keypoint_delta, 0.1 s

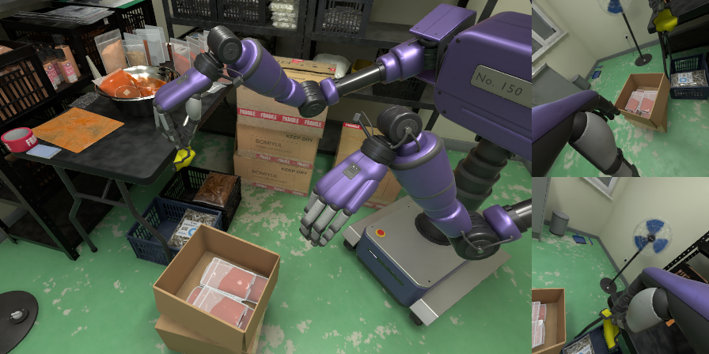R -266 556 771, -8 100 -3, -92 -9 -37, 0, tips 26 71 218, 38 92 221, 7 88 219, -22 88 212, -48 92 191. L 230 676 565, 10 99 6, 86 -12 50, 168, tips 26 19 216, 37 -182 218, 7 -183 219, -22 -184 213, -49 -181 180. Camera 1402, 2 68 74, 100 -3 0

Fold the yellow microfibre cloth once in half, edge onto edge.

Rt501513495i499489496m500497499
